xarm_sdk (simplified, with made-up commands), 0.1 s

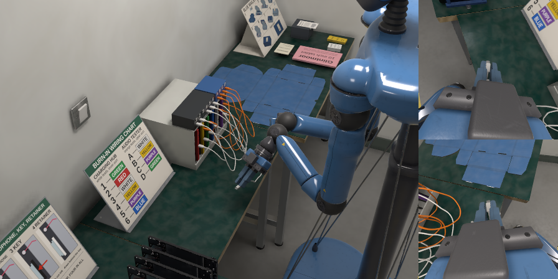R 410 -239 102, 33 -69 -65, -90 -43 0, 11. L 414 190 129, 35 68 -65, 89 -46 0, 12. Base. Camera -48 1467 1395, 33 -71 -62, -91 -41 -1
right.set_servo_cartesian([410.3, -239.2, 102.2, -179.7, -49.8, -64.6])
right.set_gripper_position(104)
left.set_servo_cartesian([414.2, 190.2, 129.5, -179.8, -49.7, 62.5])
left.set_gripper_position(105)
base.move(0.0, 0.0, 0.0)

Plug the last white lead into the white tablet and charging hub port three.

right.set_servo_cartesian([417.2, -233.0, 107.6, -179.7, -49.8, -55.6])
right.set_gripper_position(4)
left.set_servo_cartesian([428.8, 171.8, 151.2, -180.0, -49.9, 55.1])
left.set_gripper_position(2)
base.move(0.1, 0.0, 0.0)
